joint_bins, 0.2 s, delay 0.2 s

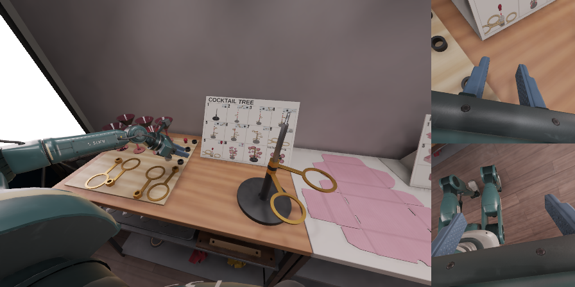R joints 145 72 -97 139 -43 106 -107, 215 -250 306, 0 0 -100, 0 -100 0, 110. L joints 49 85 -61 103 -75 34 -28, 505 378 105, 62 -41 -67, -55 -83 0, 38. Torso joints 329. Base. Head 25 34. Camera 109 38 496, 75 35 -56, 43 -90 0

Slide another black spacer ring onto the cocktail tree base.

128 128 128 128 128 128 128 255 124 130 127 122 137 124 119 88 128 128 128 128 128 128
